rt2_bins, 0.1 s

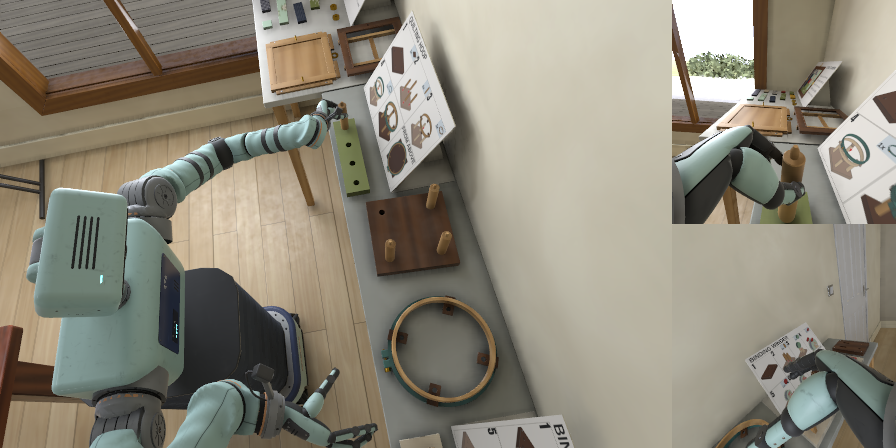R 469 -247 1176, 78 39 -49, 43 -90 -3, 81, tips 13 -10 103, 18 89 104, 3 90 105. L 558 558 921, 70 27 -66, 36 -93 0, 11, tips 13 -22 104, 13 -53 105, 5 -37 56. Base. Camera 513 -273 1874, -3 44 -90, 98 -15 -10

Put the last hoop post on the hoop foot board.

0 128 128 128 128 128 128 0 128 128 128 128 128 128 128 128 128 128 124 137 128 128 124 255 128 128 128 128 128 128 128 128 127 128 128 128
